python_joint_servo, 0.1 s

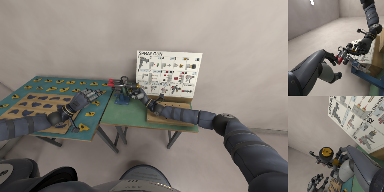R joints 60 17 -97 80 74 35 90, 531 157 979, -18 93 31, 98 20 0, 7, tips 19 32 106, 22 62 108, 7 45 63, -10 42 56, -22 41 51. L joints 55 89 -97 110 -129 -56 160, 469 314 990, 89 -38 -26, 4 63 -78, 30, tips 15 -25 125, 24 -70 125, 6 -69 126, -10 -40 66, -21 -40 59. Torso joints 683. Base. Camera 128 10 1393, 67 8 -74, 12 -99 0
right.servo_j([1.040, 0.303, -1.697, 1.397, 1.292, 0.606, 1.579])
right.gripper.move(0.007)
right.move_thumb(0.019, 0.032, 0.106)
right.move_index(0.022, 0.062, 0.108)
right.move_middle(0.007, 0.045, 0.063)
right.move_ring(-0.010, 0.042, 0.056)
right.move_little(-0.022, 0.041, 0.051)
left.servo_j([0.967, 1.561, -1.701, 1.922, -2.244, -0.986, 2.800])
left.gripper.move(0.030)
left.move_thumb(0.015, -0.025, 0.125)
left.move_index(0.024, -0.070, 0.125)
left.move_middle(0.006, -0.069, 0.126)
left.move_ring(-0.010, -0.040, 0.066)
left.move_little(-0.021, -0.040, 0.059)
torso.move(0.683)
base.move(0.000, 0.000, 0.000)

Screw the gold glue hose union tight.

right.servo_j([1.161, 0.266, -1.844, 1.290, 1.113, 0.714, 1.908])
right.gripper.move(0.000)
right.move_thumb(0.020, 0.045, 0.098)
right.move_index(0.021, 0.047, 0.100)
right.move_ring(-0.011, 0.042, 0.056)
right.move_little(-0.021, 0.041, 0.051)
left.gripper.move(0.029)
left.move_thumb(0.015, -0.025, 0.124)
left.move_ring(-0.010, -0.040, 0.065)
